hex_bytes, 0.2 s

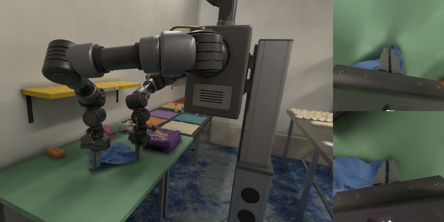R -116 454 905, -3 100 2, 80 4 -60, 5. L -277 426 756, 0 100 0, -99 0 14, 3. Base. Camera 467, 1 23 97, 100 -6 0

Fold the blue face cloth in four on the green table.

7F17FF7CC7F88097F2F1D8108087E67FF80082CFFF800800800
